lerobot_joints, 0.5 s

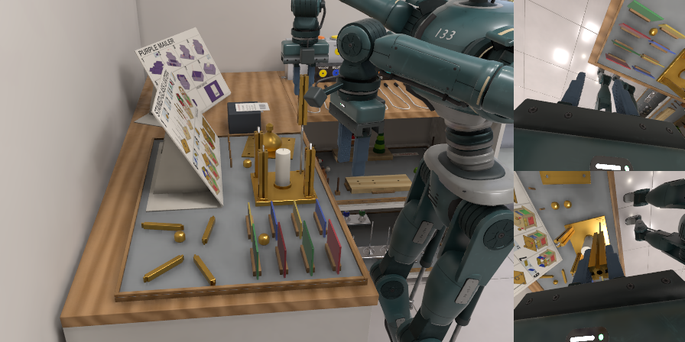R joints 116 37 -103 115 -70 85 -16, 386 -119 271, 0 0 -100, -100 0 0, 22. L joints 114 72 -98 116 -77 100 -125, 381 324 284, 0 0 -100, 18 -98 0, 47. Torso joints 487. Base. Camera 613 1070 665, -8 -88 -46, -100 9 -1
{"right_j1.pos": 115.9, "right_j2.pos": 37.3, "right_j3.pos": -103.2, "right_j4.pos": 114.5, "right_j5.pos": -70.3, "right_j6.pos": 84.5, "right_j7.pos": -16.0, "right_grip.pos": 20, "left_j1.pos": 113.6, "left_j2.pos": 71.6, "left_j3.pos": -97.9, "left_j4.pos": 115.7, "left_j5.pos": -77.1, "left_j6.pos": 99.9, "left_j7.pos": -124.8, "left_grip.pos": 43, "t1.pos": 487.0, "forward.pos": 0.0, "left.pos": 0.0, "turn_left.pos": 0.0}

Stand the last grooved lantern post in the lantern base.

{"right_j1.pos": 115.1, "right_j2.pos": 37.3, "right_j3.pos": -103.8, "right_j4.pos": 115.0, "right_j5.pos": -71.4, "right_j6.pos": 83.7, "right_j7.pos": -15.3, "right_grip.pos": 0, "left_j1.pos": 113.6, "left_j2.pos": 71.6, "left_j3.pos": -97.9, "left_j4.pos": 115.7, "left_j5.pos": -77.1, "left_j6.pos": 99.9, "left_j7.pos": -124.8, "left_grip.pos": 43, "t1.pos": 487.1, "forward.pos": -0.1, "left.pos": 0.1, "turn_left.pos": 0.0}
